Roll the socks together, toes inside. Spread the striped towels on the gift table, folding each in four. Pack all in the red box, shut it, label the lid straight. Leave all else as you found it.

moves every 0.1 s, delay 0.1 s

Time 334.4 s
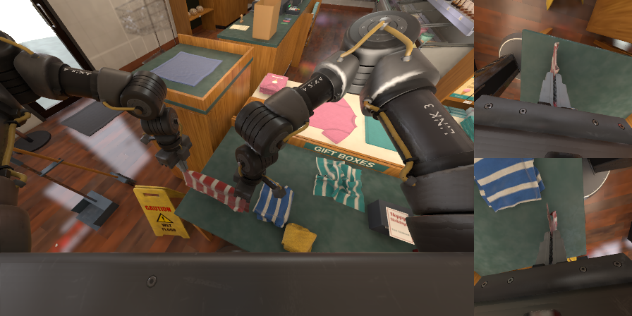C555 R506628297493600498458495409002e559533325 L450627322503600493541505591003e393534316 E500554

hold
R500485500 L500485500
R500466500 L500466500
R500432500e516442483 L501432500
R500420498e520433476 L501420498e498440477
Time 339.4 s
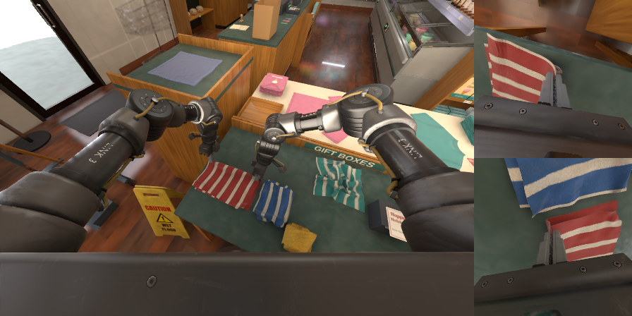C555 R523670335487598486460482410002e577565325 L467670361498598481541518590003e445570325 E500554

R502508505 L502509505e519514493
R501503501 Le509505497
R500500500
hold
hold
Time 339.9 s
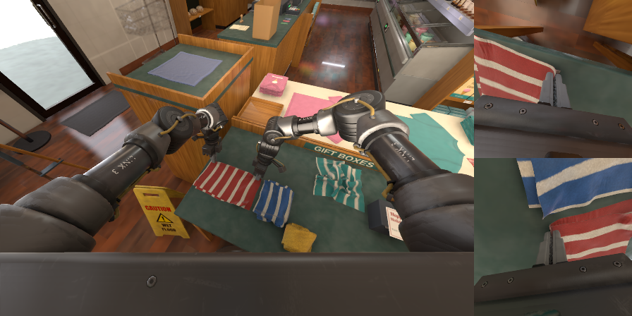C555 R524674338488598487460483410002e576568325 L469674363498598482541517590003e454577322 E500554

hold
hold
R500499498 L500499498
R500498497 L500498497
hold
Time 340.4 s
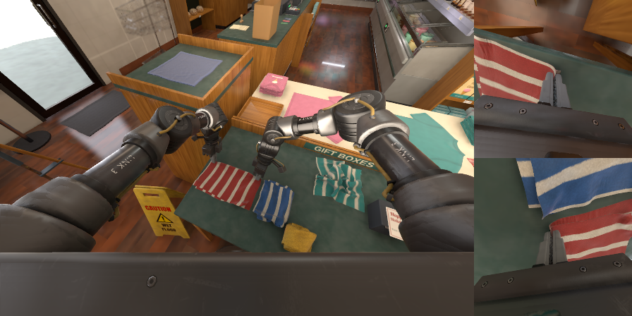C555 R524674338488598487460483410002e576568325 L469674363498598482541517590003e453577322 E500554

L500499499
hold
hold
hold
R500500499500500499538 L500500499500500500538
hold
